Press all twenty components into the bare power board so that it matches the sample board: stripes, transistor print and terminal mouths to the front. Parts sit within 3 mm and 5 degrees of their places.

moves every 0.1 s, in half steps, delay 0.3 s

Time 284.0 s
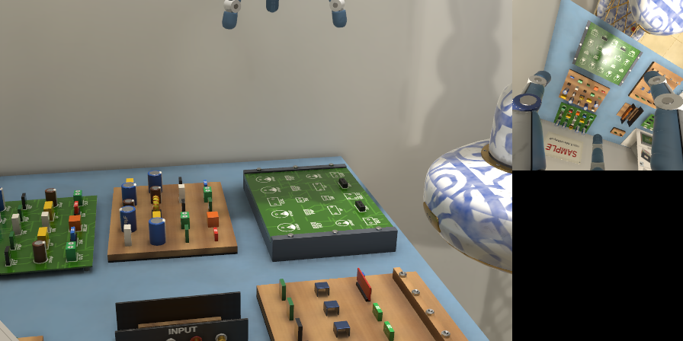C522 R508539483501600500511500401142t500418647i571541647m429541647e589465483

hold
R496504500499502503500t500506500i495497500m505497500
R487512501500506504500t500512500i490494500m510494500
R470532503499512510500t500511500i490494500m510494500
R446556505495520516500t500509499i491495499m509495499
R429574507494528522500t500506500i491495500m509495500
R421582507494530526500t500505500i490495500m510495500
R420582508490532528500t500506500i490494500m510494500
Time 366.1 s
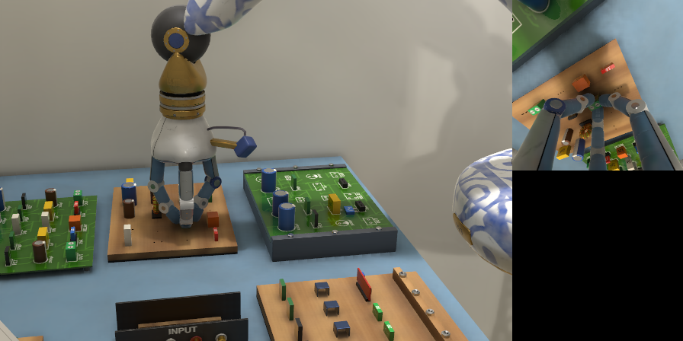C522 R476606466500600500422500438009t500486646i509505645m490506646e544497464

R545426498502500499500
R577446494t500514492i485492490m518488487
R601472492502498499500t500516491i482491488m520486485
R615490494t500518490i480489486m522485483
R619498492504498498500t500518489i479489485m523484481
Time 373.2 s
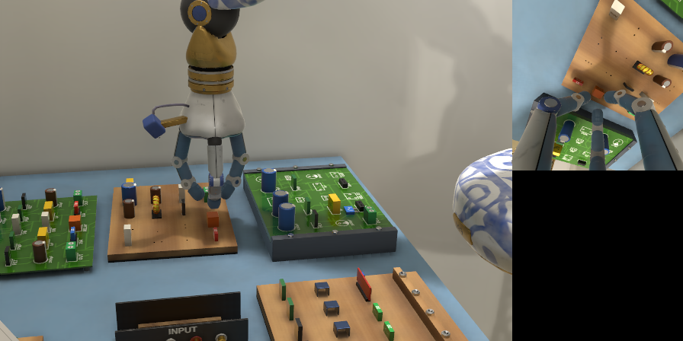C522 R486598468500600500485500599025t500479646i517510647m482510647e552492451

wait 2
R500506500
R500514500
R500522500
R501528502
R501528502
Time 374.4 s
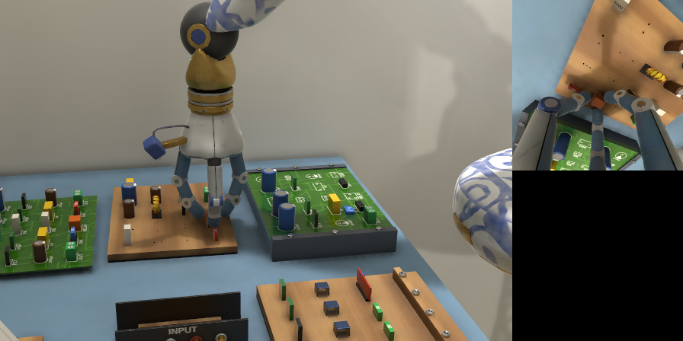C522 R486606468500600500485500599022t500481646i517510647m484510647e549495451

Rt500506496i489494493m511494493
Rt500508495i487493492m514492492
Rt500509495i486493492m515492491
Rt500511495i484492491m517492490
Ri483492490m518491489
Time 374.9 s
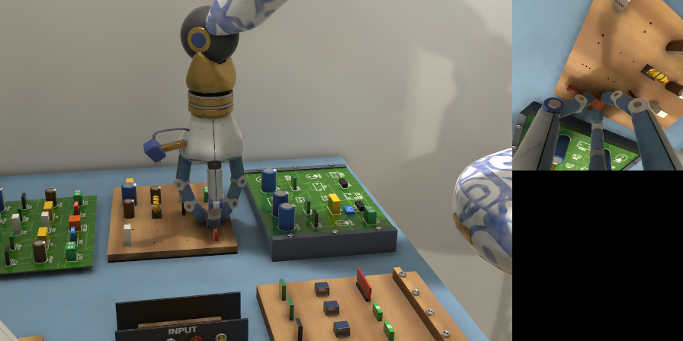C522 R486606468500600500485500599014t500485645i513507646m487507646e549495451

hold
hold
R503476501500498500500
R505452502500492500500e521476497
R516434505500472500500
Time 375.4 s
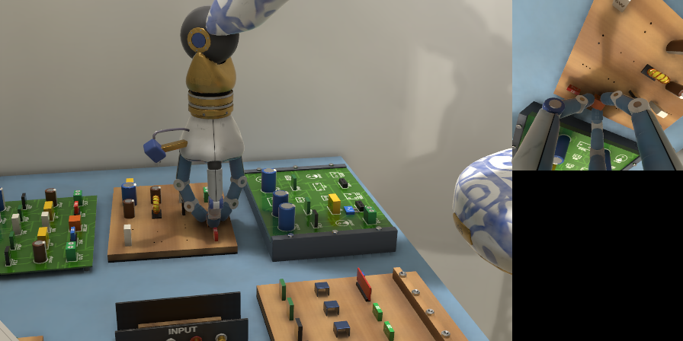C522 R486606468500600500485500599013t500486645i513507646m487507646e549495451

R528432510500448500500t500511494i482491489m519491488
R543452515500424500500t500513493i479489487m522489486
R554478518500406500500t500515491i477488484m524488484
R556494519500398500500t500516491i476488483m525488483
R556498519499396498500
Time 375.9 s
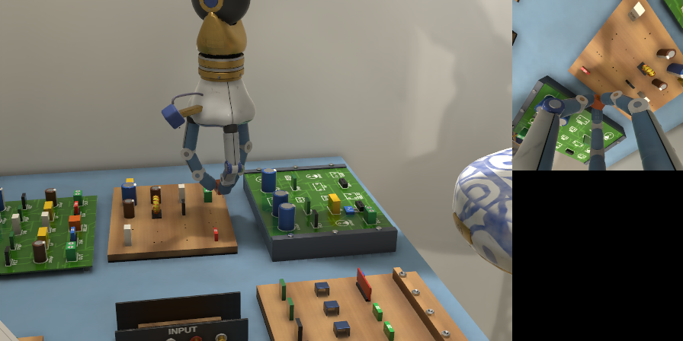C522 R490593469499600500459500591013t500486645i513506645m487507646e556487453

R555498517500396500500
R557498517500398500500
R558500518500398500500
R556500519500398500500
R556500519500396500500
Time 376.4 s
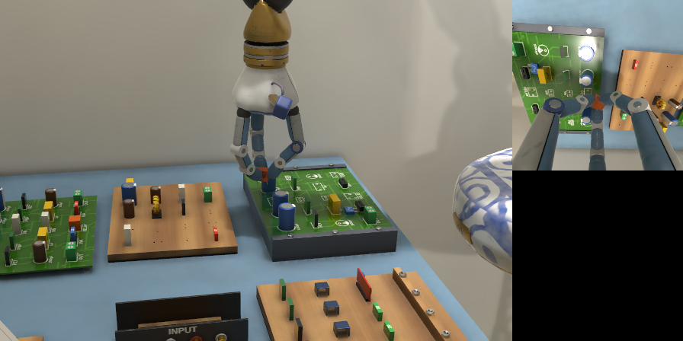C522 R505591474499600499402500521012t500487644i513506645m487506645e566477463

R558500518498396501500
R558500518498398501500
R558500518500398500500
R557504517501396502500
R555510517499400503500
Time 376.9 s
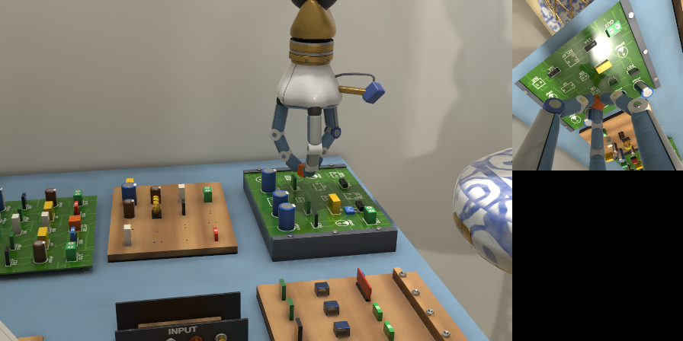C522 R520592479500600497426498433012t500487644i513506645m487506645e576471472

R548526517499412503500
R537538514500430500500
R523532508500458500500
R511518503500482500500i475489484
R503508501500494500500t500513494i478491487m522490486
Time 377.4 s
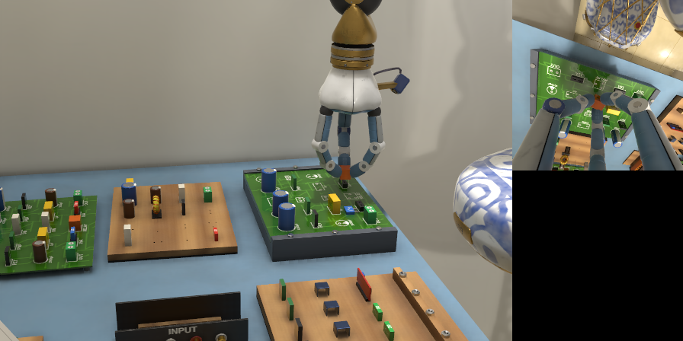C522 R534595483500600496503496400012t500487644i513506645m487506645e584468478

Rt500509495i482493490m518492489
hold
Rt500509495
hold
hold
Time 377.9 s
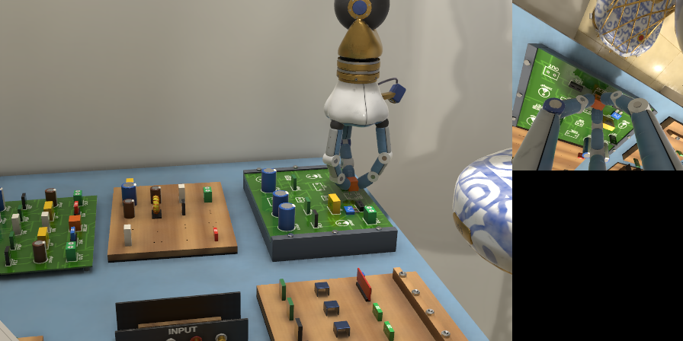C522 R536599484501600496517496402012t500486645i513506645m487507646e581469479

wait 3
R502500499503500501500
R501502497505498502500
R501502497
R499504498503500501500
R500506500
R500508500
